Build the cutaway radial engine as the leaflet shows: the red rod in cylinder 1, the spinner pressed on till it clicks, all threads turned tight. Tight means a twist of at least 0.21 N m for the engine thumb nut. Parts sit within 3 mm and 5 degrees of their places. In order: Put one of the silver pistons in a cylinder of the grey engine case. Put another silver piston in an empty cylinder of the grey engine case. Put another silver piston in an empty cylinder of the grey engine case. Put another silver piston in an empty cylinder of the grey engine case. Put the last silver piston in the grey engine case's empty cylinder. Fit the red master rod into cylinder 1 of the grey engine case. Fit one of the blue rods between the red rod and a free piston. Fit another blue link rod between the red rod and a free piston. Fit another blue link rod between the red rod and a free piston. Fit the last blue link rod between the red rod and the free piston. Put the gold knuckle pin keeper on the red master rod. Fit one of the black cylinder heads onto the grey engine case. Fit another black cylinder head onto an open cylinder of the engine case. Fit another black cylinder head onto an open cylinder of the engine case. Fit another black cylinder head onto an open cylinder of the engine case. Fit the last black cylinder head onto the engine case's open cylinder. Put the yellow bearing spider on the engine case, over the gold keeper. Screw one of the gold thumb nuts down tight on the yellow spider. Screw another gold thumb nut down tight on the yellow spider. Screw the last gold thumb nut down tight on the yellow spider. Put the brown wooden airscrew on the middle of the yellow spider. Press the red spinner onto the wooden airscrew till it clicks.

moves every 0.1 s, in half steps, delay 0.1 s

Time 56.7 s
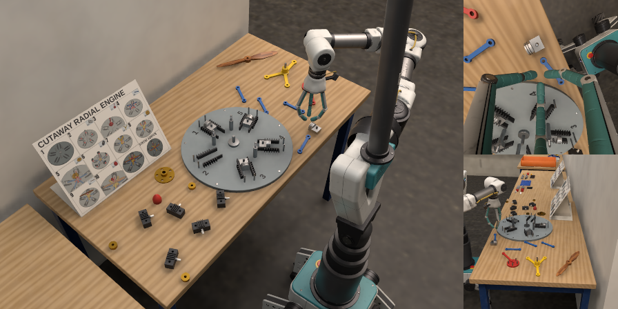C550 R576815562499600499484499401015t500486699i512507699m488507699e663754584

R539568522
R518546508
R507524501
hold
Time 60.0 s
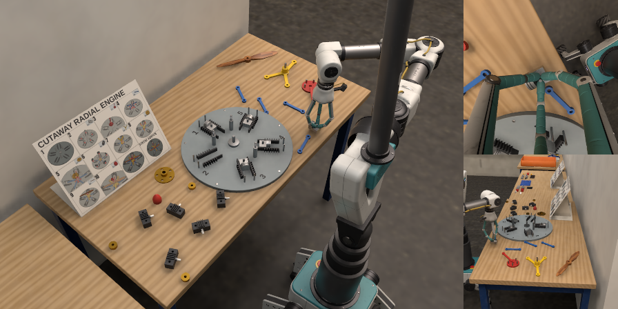C550 R581828566500600500482500402003t500492698i506503699m492505699e667756582

R394440460502464499500t500510496i486494494m514490493e369484560
R367454449502452499500t500511496i485493493m516489492
R357466446500444500500t500512496i485492493m517490492
R352478442500440500500m518490492
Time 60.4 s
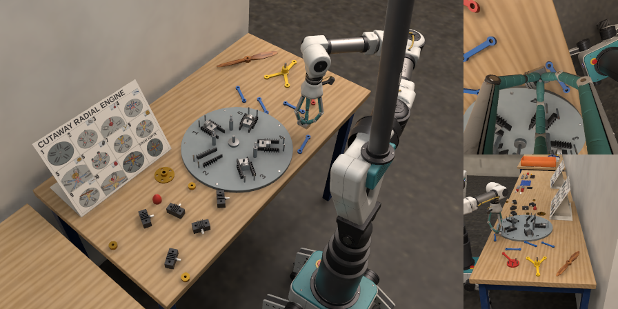C550 R565819560500600500501500400002t500492698i505504699m492503699e643753592

R350484443500438500500
R349490441500438500500m518491492e326490511
R349492441501438502500
R349496441499438503500
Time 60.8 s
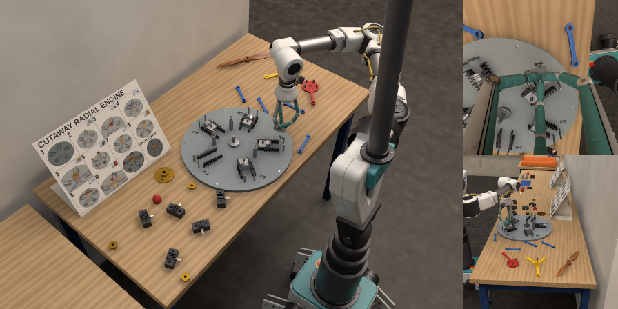C550 R541817551501600500535500406002t500493699i505504699m492504699e613751595

R350498443501438502500
R350500443501438502500i486490494
R350500443501438502500
R350502443499438503500
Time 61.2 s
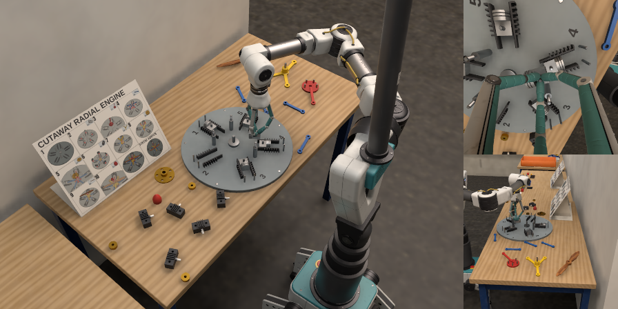C550 R516817543501600500565500424002t500493699i505504699m492504699e587751589

R350506443499440503500e365500437
R354512445499446503500
R362518448501456502500
R390526457501470502500
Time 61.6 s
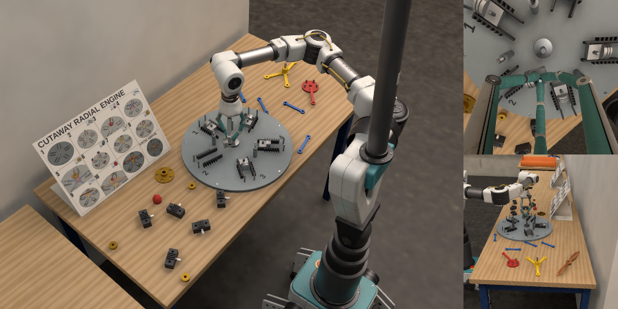C550 R492819534501600499586499448002t500492699i505504699m492504699e565751578

R424530469
R459524484
hold
R495504496
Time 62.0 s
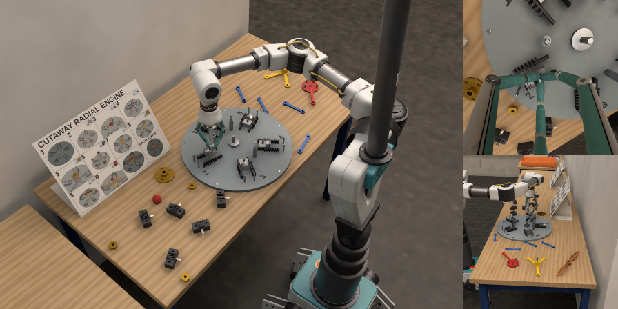C550 R480823530501600500590499457002t500492699i505504699m492504699e557753573

hold
R501498497501500502500i486490493m519491492
hold
R502498499499494503500
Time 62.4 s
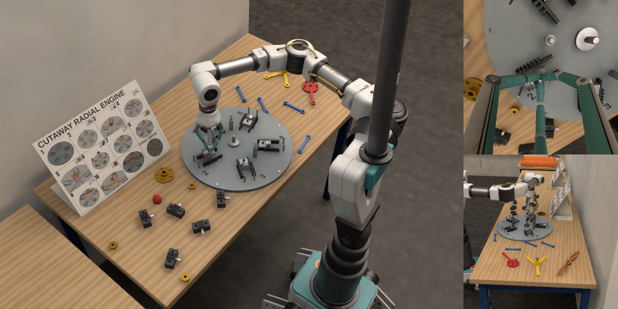C550 R480824529500600500590500457002t500492699i506504699m492504699e557753573

R502498499496486502500
R502498499495478503500
R502498499493474504500
R502500499495478503500
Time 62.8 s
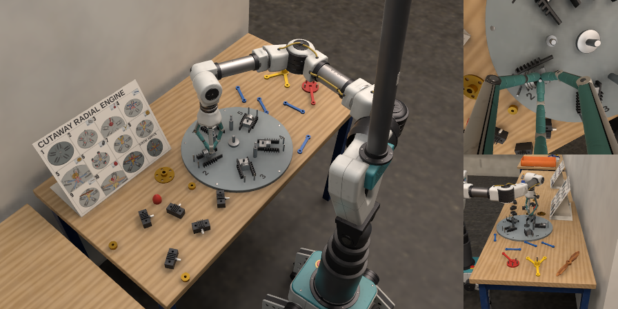C550 R480824530499600499593500462002t500492699i506503699m492504699e558754573

R502504499496486502500
R499512498
R499524498
R501530497
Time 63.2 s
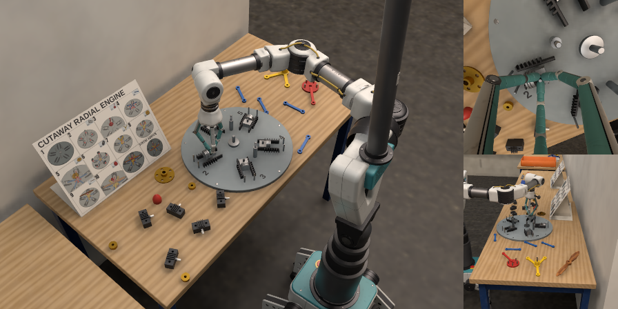C550 R480825530498600496596500471002t500492699i506503699m492504699e559755574

R501524497
R501514497t500506498i493495497m510495496
Rt500500499i500500501m500500501
Rt500499500i501500500m499500500
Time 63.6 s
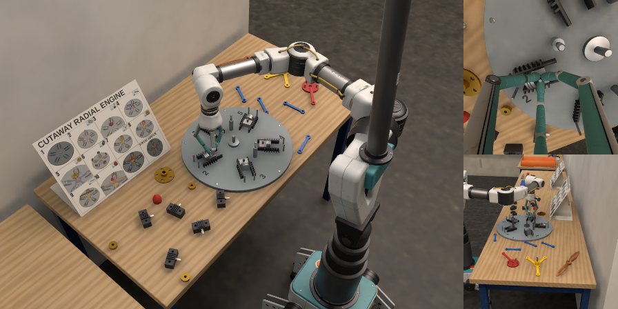C550 R480829530498600496596500472003t500492699i506504699m492504699e559758574

Rt500499500i501501500m499501500
Rt500498500i502501499m499501499
Rt500497500m498501500
Rt500494500i506503500m496503500
